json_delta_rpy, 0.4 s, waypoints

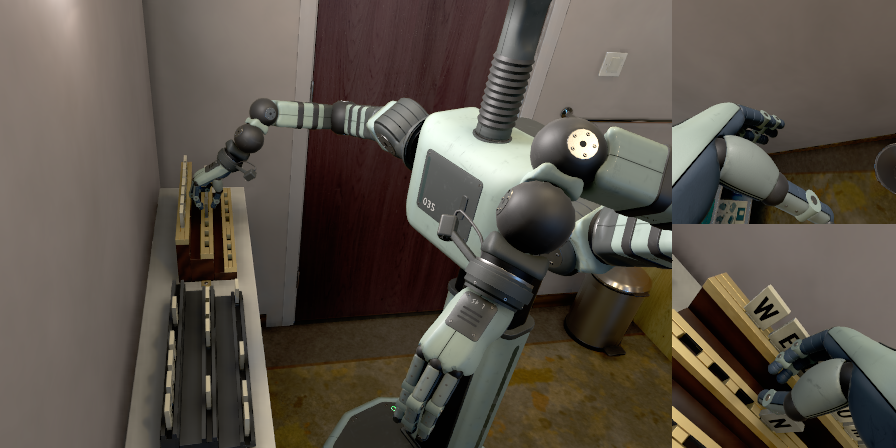R 402 -516 150, 4 -1 -100, 95 -31 4, 16, tips 12 25 105, 20 54 106, 6 54 106, -8 34 55. L 461 341 434, 0 0 -100, -96 -29 0, 81, tips 13 10 103, 18 -89 104, 3 -89 105, -11 -90 102. Base. Camera 767 573 862, -48 -68 -55, -85 52 10

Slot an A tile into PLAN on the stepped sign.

{"right": {"position": {"x": 59.1, "y": 142.3, "z": -3.0}, "rotation": {"roll": 0.1, "pitch": 1.2, "yaw": -1.0}, "grip": 0.24, "thumb": {"thumb_x": 0.0, "thumb_y": -1.1, "thumb_z": 0.0}, "index": {"index_x": 0.0, "index_y": 2.0, "index_z": 0.0}, "middle": {"middle_x": 0.0, "middle_y": 1.9, "middle_z": 0.0}, "ring": {"ring_x": 0.0, "ring_y": 0.4, "ring_z": -0.1}}, "left": {"position": {"x": 0.2, "y": 0.4, "z": -0.3}, "rotation": {"roll": -0.1, "pitch": 0.0, "yaw": 0.0}}}
